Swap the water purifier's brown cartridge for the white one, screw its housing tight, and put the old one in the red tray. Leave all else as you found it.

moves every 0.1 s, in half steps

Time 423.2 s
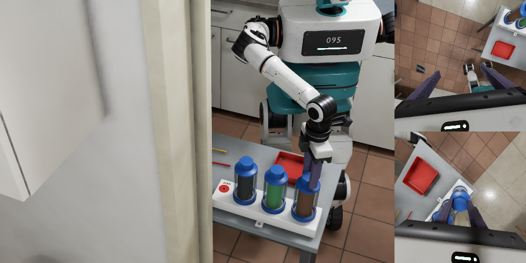C540 R577763506500600500524500403044e534684566 L670714560500600500400500498128e722662611

R499498496500396500500
R501498496500396500500
R501498496500396500500
R500498494500396500500
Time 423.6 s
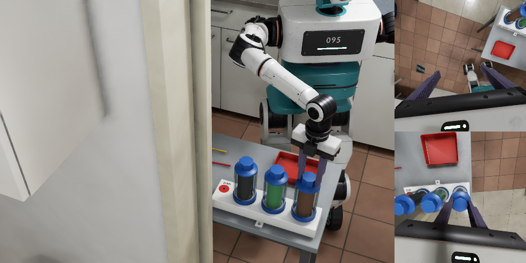C540 R577763506500600500586500448044e532687566 L670714560500600500400500498128e722662611

R500496494500394500500
R502496493500394500500
R502496493498396501500
R504496493498396501500
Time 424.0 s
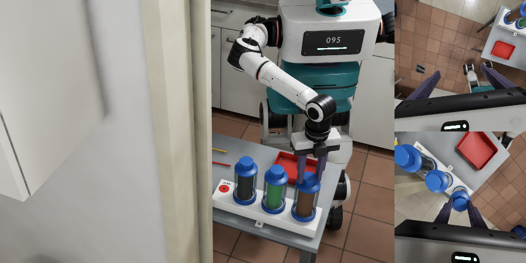C540 R577763506500600500597500525044e531690565 L670714560500600500400500498128e722662611

R504496493498394499500
R504494493498394499500
R507494494498396499500e501502498
R507494494499396498500e504500499
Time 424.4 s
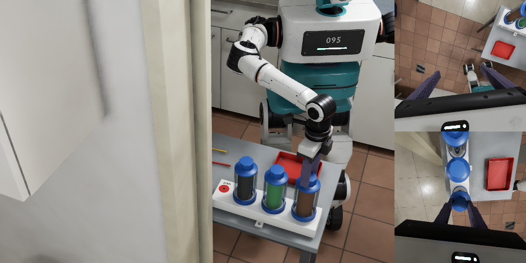C540 R576763506499600500550500586044e530692565 L669714560500600500400500498128e722662611

R507494494499394498500
R507494496499394498500
R507494496499396498500
R508492498499396498500
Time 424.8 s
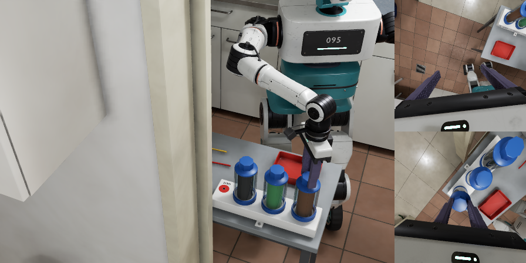C540 R576763506499600500474500597044e530694564 L670714560500600500400500498128e722662611

R508492498499394498500
R508492498499394498500
R508492500499398498500
R506492500500412500500
